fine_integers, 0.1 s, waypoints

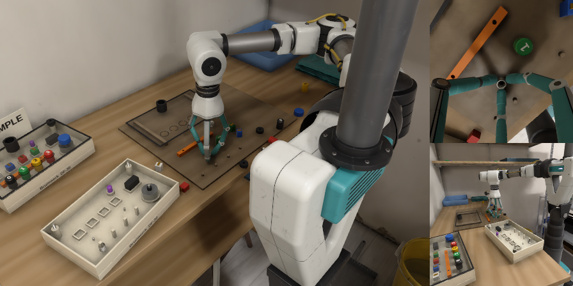R 431 -170 23, 0 0 -100, -98 -19 0, 16, tips 0 -14 200, 13 7 199, -13 8 199. Base. Camera -127 376 711, 54 -55 -64, -71 -70 0
43135,-17041,2345,24243,-19956,-49,1644,0,-1388,19950,1274,739,19933,-1313,778,19943,0,0,0

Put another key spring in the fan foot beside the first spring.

43101,-16983,2395,24242,-19966,-120,0,0,-880,19951,870,537,19934,-908,475,19944,-2,44,0
